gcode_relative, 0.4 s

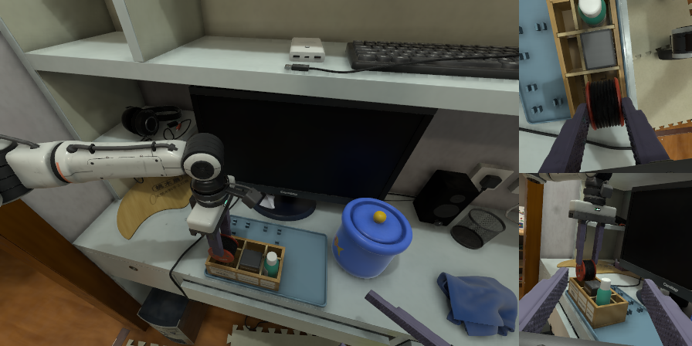R 282 -119 189, 50 86 0, 86 -50 0, 93. L 394 174 136, 0 1 -100, -100 0 0, 41. Base. Head 14 42. Camera 151 20 606, 72 18 -67, 24 -97 0

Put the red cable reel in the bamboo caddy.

T2 G91 G1 X0.0 Y-0.3 Z-36.7 A0.0 B0.0 C0.0 S31.4
